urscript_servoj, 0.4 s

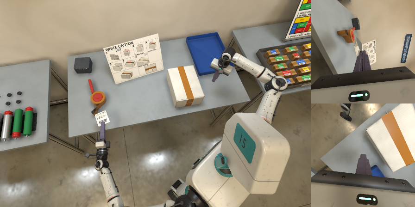R joints 124 72 -120 87 -78 93 -94, 441 -478 199, -1 4 -100, 96 28 0, 0. L joints 49 53 -62 69 1 24 -25, 702 288 152, 82 -57 -9, 7 -5 100, 0. Torso joints 398. Base. Camera 209 289 1264, 31 -29 -91, -66 -75 1
servoj([2.1718, 1.2632, -2.1005, 1.5165, -1.3626, 1.6303, -1.6378]) # right
rq_move(255) # right
servoj([0.8492, 0.9335, -1.0886, 1.2120, 0.0259, 0.4162, -0.4370]) # left
rq_move(254) # left
set_torso([0.398])
set_base([0.000, 0.000, 0.0000])

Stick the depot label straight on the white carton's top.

servoj([2.1477, 1.2148, -2.0809, 1.4791, -1.3355, 1.5840, -1.4363]) # right
servoj([0.8145, 0.8954, -1.0668, 1.4224, 0.0095, 0.2289, -0.4653]) # left
rq_move(255) # left
set_base([0.000, 0.000, -0.0002])
